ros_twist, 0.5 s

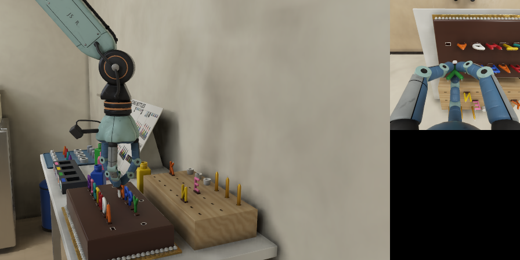R 367 -115 174, -1 1 -100, 49 87 0, 5, tips 0 -11 146, 9 5 146, -8 5 146. Base. Camera 175 -924 433, 42 89 -17, 91 -42 2

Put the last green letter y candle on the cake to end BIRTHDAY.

twist: {linear: {x: -0.035, y: -0.034, z: -0.087}, angular: {x: 0.00, y: 0.00, z: 0.00}}
gripper: {position: 0.000}
thumb: {thumb_x: 0.000, thumb_y: 0.000, thumb_z: 0.000}
index: {index_x: 0.000, index_y: 0.000, index_z: 0.000}
middle: {middle_x: 0.000, middle_y: 0.000, middle_z: 0.000}
cmd_vel: {linear: {x: 0.000, y: 0.000}, angular: {z: 0.000}}
